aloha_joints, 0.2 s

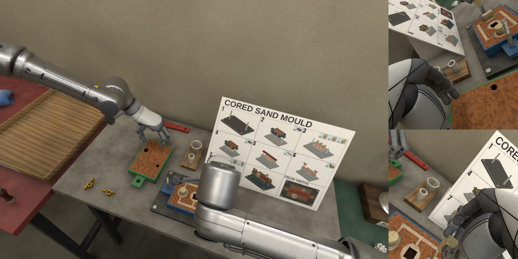R joints 56 69 -78 142 28 -78 92, 520 -203 136, 0 0 -100, 100 5 0, 13, tips 16 36 134, 26 65 135, 7 65 135, -11 47 60. L joints 88 46 -104 100 103 -23 -16, 642 49 83, 0 0 -100, -22 97 0, 50, tips 13 -18 134, 25 -84 135, 7 -84 135, -11 -44 71. Torso joints 770. Base. Camera 198 -219 707, 66 17 -73, 32 -94 7
[1.536, 0.801, -1.809, 1.744, 1.794, -0.403, -0.285, 0.48, 0.013, -0.018, 0.134, 0.025, -0.084, 0.135, 0.007, -0.084, 0.135, -0.011, -0.044, 0.071, 0.969, 1.198, -1.354, 2.481, 0.488, -1.370, 1.599, 0.12, 0.016, 0.036, 0.134, 0.026, 0.065, 0.135, 0.007, 0.065, 0.135, -0.011, 0.047, 0.060, 0.770, 0.000, 0.000, 0.000]

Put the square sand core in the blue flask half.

[1.421, 0.709, -1.594, 1.504, 1.993, -0.649, -0.676, 0.49, 0.013, -0.017, 0.134, 0.025, -0.084, 0.135, 0.007, -0.085, 0.135, -0.011, -0.044, 0.072, 0.928, 1.094, -1.390, 2.460, 0.402, -1.449, 1.658, 0.00, 0.016, 0.056, 0.126, 0.024, 0.055, 0.131, 0.006, 0.056, 0.131, -0.011, 0.046, 0.060, 0.770, 0.000, 0.000, 0.000]
